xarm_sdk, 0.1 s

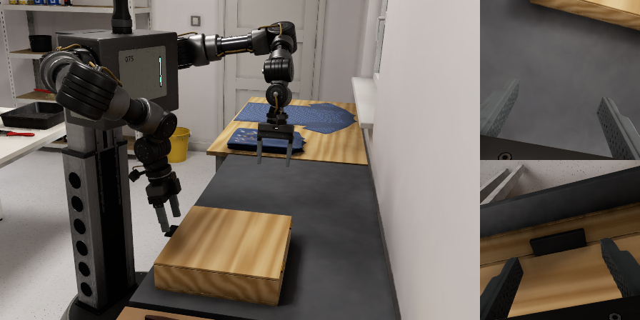R 416 -232 108, 20 7 -98, -34 94 0, 80. L 538 133 192, 9 -26 -96, -94 -34 1, 80. Base. Camera 1148 -1115 693, -48 81 -34, 86 51 2
right.set_servo_cartesian([416.2, -231.6, 107.8, -179.9, 12.2, -160.2])
right.set_gripper_position(617)
left.set_servo_cartesian([537.9, 133.0, 191.9, 179.6, -15.7, -70.3])
left.set_gripper_position(618)
base.move(0.0, 0.0, 0.0)

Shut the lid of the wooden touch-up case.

right.set_servo_cartesian([427.5, -227.1, 150.7, -179.9, 12.1, -160.2])
left.set_servo_cartesian([537.8, 133.2, 192.0, 179.6, -15.7, -70.3])
